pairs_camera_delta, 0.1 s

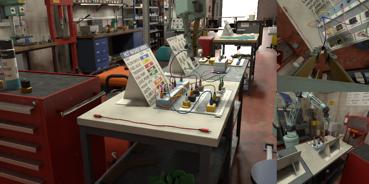R 245 -182 1248, 3 100 -5, 86 0 51, 14. Base. Camera 1315, -3 -96 -28

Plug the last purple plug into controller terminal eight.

position x=+0 y=-22 z=+50 rotation rx=+8.3 ry=-5.0 rz=+3.6 grip=-14 | base forward=+0 left=+0 turn_left=+0.0
